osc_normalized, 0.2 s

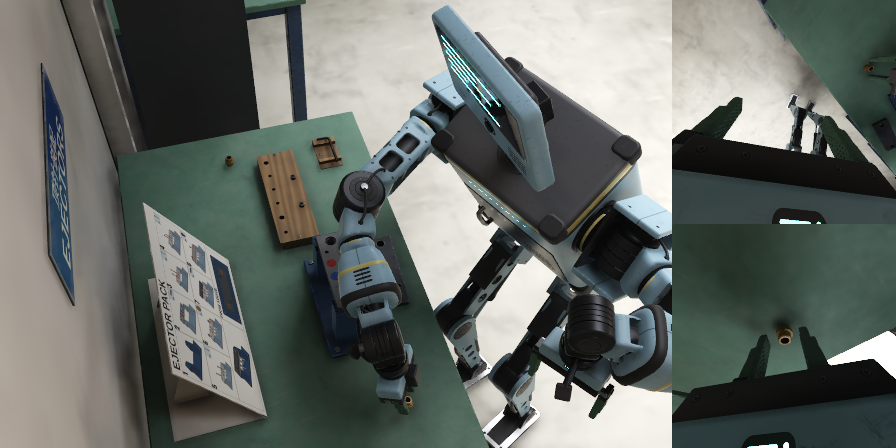R 517 130 32, -16 21 -96, -81 -59 0, 42. L 387 372 278, -1 0 -100, 17 -99 0, 110. Base. Camera 1078 646 1510, -38 -51 -77, -79 62 -1

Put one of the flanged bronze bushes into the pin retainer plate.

[0.000, 0.000, 0.000, 0.000, 0.000, 0.000, 0.97, 0.000, 0.000, 0.000, 0.000, 0.000, 0.000, -1.00, 0.000, 0.000, 0.000]
